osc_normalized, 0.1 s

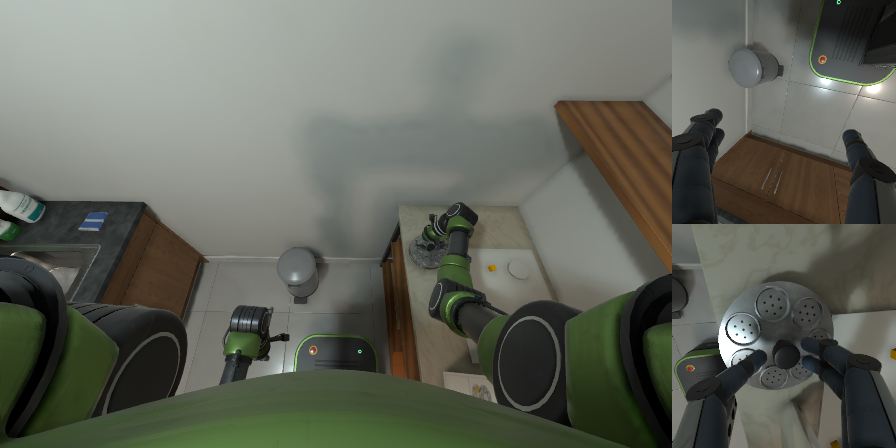R 527 -383 904, 1 -20 -98, 6 -98 20, 37, tips 0 -28 146, 12 26 146, -12 27 147. L 173 231 953, 27 9 -96, -96 -6 -28, 126, tips 0 75 145, 12 -74 147, -12 -74 147. Base. Camera 98 1 1821, 50 1 -87, 3 -100 0

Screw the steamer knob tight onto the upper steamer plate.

[-0.001, 0.001, 0.003, -0.001, 0.004, 0.342, 0.42, 0.000, 0.000, 0.000, 0.000, 0.000, 0.000, 0.000, 0.000, 0.000, 0.000, 0.000, 0.000, 0.000, 0.000, 0.000, -1.00, 0.000, 0.000, 0.000, 0.000, 0.000, 0.000, 0.000, 0.000, 0.000, 0.000, 0.000, 0.000]
